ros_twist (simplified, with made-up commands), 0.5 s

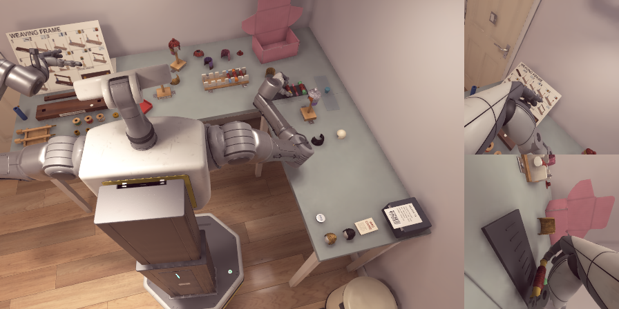R 659 -560 829, 10 -72 -69, 99 9 5, 47, tips 12 8 134, 17 95 136, 7 47 73, -11 44 65. L 542 339 1198, 66 -62 -43, -63 -76 14, 104, tips 9 10 133, 25 -112 135, 6 -113 135, -11 -113 131. Base. Camera -411 -188 1954, 53 -4 -85, -9 -100 -1

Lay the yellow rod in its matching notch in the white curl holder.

right_twist: {linear: {x: 0.028, y: 0.116, z: 0.119}, angular: {x: -0.02, y: 0.00, z: 0.01}}
right_gripper: {position: 0.033}
right_thumb: {thumb_x: -0.002, thumb_y: -0.016, thumb_z: 0.006}
right_index: {index_x: 0.000, index_y: 0.014, index_z: 0.006}
right_middle: {middle_x: 0.000, middle_y: 0.002, middle_z: -0.008}
right_ring: {ring_x: 0.000, ring_y: 0.002, ring_z: -0.006}
left_twist: {linear: {x: 0.000, y: 0.000, z: 0.000}, angular: {x: 0.00, y: 0.00, z: 0.00}}
left_gripper: {position: 0.104}
left_thumb: {thumb_x: 0.000, thumb_y: 0.000, thumb_z: 0.000}
left_index: {index_x: 0.000, index_y: 0.000, index_z: 0.000}
left_middle: {middle_x: 0.000, middle_y: 0.000, middle_z: 0.000}
left_ring: {ring_x: 0.000, ring_y: 0.000, ring_z: 0.000}
cmd_vel: {linear: {x: 0.000, y: 0.000}, angular: {z: 0.000}}
